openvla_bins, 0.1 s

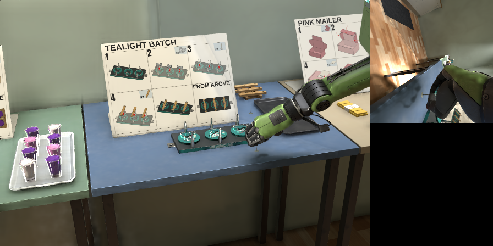R 198 60 1262, -36 50 78, -83 20 -52, 0, tips 17 38 107, 19 51 108, 7 43 73, -10 40 65. Base. Camera 648, -3 -90 -44

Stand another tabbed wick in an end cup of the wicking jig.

128 127 127 128 128 128 0 128 128 128 128 128 128 128 128 128 128 128 128 128 128 128
